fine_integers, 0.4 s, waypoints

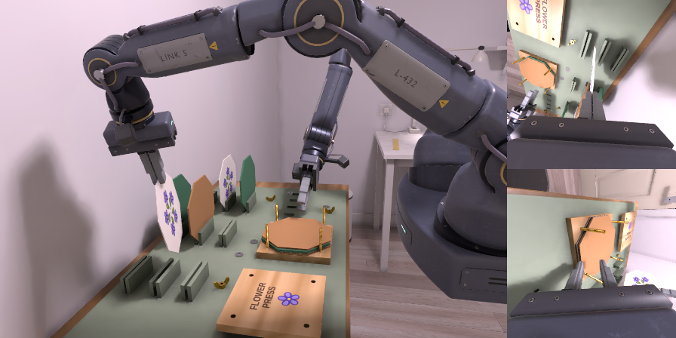R 405 -96 899, 12 77 -63, -5 64 77, 30. L 641 196 1057, -2 -36 -93, 96 27 -12, 1. Base. Camera 299 776 1252, 25 -93 -28, -97 -24 -5
40479,-9562,89926,117,27197,12860,2987,64115,19629,105734,17295,23286,-4488,87,0,0,0

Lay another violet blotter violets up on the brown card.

42674,-12781,96634,-5701,27556,10711,2987,54467,16607,105428,12344,25096,-9455,0,-4,-4,-1
